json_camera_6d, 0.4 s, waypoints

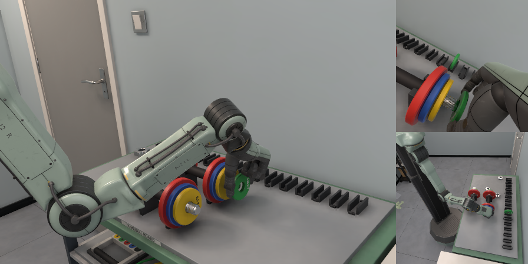R 110 134 992, -7 88 46, 69 -29 66, 41, tips 20 16 149, 20 97 150, 8 54 76, -13 52 67. Base. Camera 554, -8 -94 -33
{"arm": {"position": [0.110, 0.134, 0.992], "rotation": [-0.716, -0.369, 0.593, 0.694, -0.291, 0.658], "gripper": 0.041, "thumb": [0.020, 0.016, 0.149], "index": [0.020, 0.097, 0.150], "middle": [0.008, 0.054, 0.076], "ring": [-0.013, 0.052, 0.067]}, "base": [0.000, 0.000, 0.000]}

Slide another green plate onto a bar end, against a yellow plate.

{"arm": {"position": [0.091, 0.129, 1.010], "rotation": [-0.717, -0.368, 0.592, 0.694, -0.291, 0.659], "gripper": 0.025, "thumb": [0.024, 0.058, 0.138], "index": [0.025, 0.053, 0.138], "middle": [0.008, 0.054, 0.076], "ring": [-0.013, 0.052, 0.067]}, "base": [0.000, 0.000, 0.000]}
